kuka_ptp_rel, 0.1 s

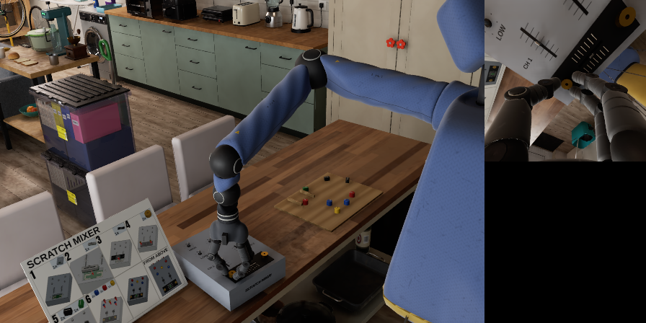R joints 97 3 -111 100 -68 3 -22, 638 179 106, 0 1 -100, -87 -49 -1, 17, tips 0 -19 177, 15 21 178, -15 19 178. Torso joints 874. Base. Camera -265 1044 1087, 62 -64 -45, -73 -68 -5

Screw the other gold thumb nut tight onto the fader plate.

PTP_REL {A1 -0.04, A2 0.00, A3 -0.02, A4 0.02, A5 0.03, A6 -0.05, A7 0.01}
GRIP(7.0)
SET_thumb({thumb_x 0.0, thumb_y 1.9, thumb_z 0.0})
SET_index({index_x 0.0, index_y -2.0, index_z 0.3})
SET_middle({middle_x 0.0, middle_y -2.1, middle_z 0.1})
